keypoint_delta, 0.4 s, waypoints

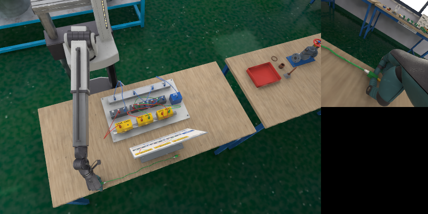R -250 1471 143, 21 98 4, 36 -4 -93, 0, tips 18 35 104, 20 57 103, 7 33 79, -8 29 71, -17 30 62. Base. Camera 2276, 8 90 43, 100 -9 0

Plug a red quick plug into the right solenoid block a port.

R500476499499501501500501502t500502498i500498500m500499495r500499495l501500496 B500500500
